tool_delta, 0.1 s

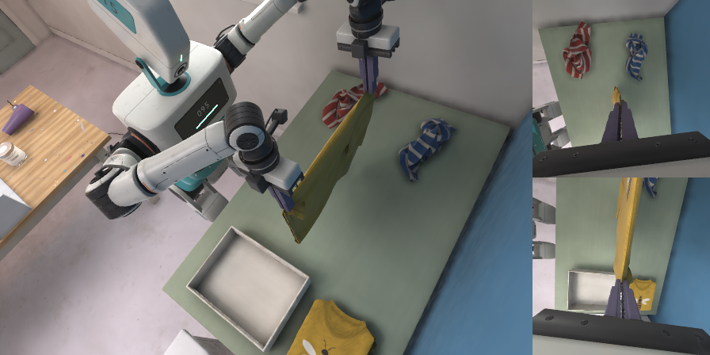R -82 637 299, 11 99 -8, 80 -14 -58, 4. L 147 637 611, 11 99 -8, 80 -14 -59, 4. Base. Camera 1004, -17 85 50, 98 20 0

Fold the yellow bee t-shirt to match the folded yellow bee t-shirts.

R500500500500500500499 L500500500500500500499 B500500500
